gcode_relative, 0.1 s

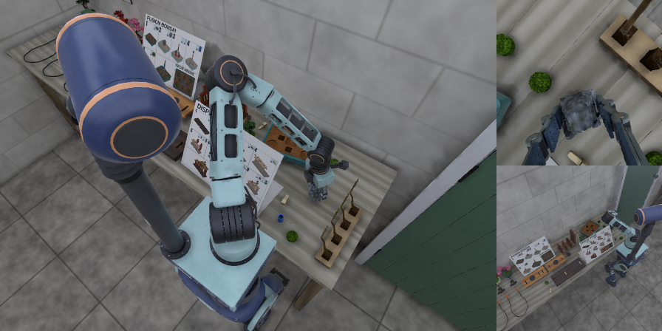R 406 -110 74, 15 -10 -98, -58 -82 0, 54. Base. Camera -183 -208 1026, 46 33 -82, 58 -82 -1

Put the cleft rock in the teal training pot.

G91 G1 X4.6 Y4.7 Z8.4 A0.1 B0.0 C-3.9 S44.8
